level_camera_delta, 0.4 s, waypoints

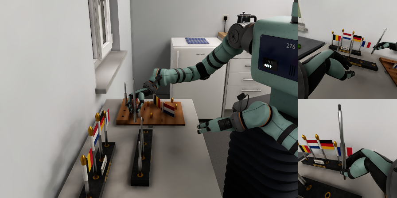R -65 454 971, -9 63 -77, -99 0 11, 5, tips 13 28 104, 20 46 105, 6 47 105. L 187 444 798, -38 57 73, 88 0 47, 13, tips 13 -26 105, 18 -52 105, 4 -52 105. Base. Camera 589, 0 38 92, 100 1 0

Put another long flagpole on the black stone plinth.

R532544437500471500495t500511496i499495498m499494497 L500500500500499500499t500499500i500500500m500500500 B500500501
